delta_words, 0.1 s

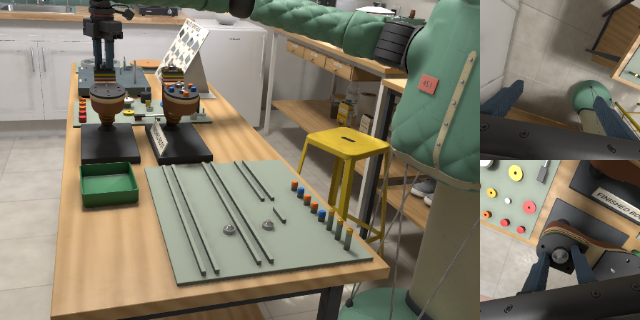R -370 285 1334, 0 100 0, 83 0 -55, 35. L 414 149 462, 0 100 0, -45 0 89, 110. Base. Camera 1306, 3 39 92, 100 -7 0

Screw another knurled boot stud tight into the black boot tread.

R right 2 up 13 near 1 ccw 1 L right 0 B500500500
